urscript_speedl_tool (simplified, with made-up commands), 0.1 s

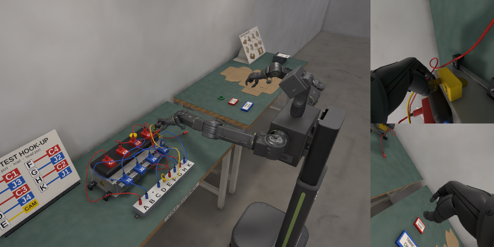R 438 862 1663, -18 94 28, -92 -26 30, 15, tips 12 20 104, 13 59 105, 5 37 62, -8 34 55, -18 32 50. L -173 1021 1353, -65 53 -55, 65 2 -76, 1, tips 10 -31 103, 13 -51 106, 6 -38 53, -8 -36 47, -18 -35 43. Base. Camera 1137, 0 58 82, 100 -1 0

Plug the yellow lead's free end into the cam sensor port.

right: speedl(in_tool([0.000, 0.000, 0.000, 0.00, 0.00, 0.00]), a=5)
right: rq_move(206)
right: set_thumb([0.000, 0.000, 0.000])
right: set_index([0.000, 0.000, 0.000])
right: set_middle([0.000, 0.000, 0.000])
right: set_ring([0.000, 0.000, 0.000])
right: set_little([0.000, 0.000, 0.000])
left: speedl(in_tool([-0.006, 0.002, -0.008, 0.00, 0.00, 0.00]), a=5)
left: rq_move(255)
left: set_thumb([-0.010, 0.028, 0.019])
left: set_index([-0.006, -0.027, 0.019])
left: set_middle([0.000, 0.000, 0.000])
left: set_ring([0.000, 0.000, 0.000])
left: set_little([0.000, 0.000, 0.000])
set_base([0.000, 0.000, 0.00])
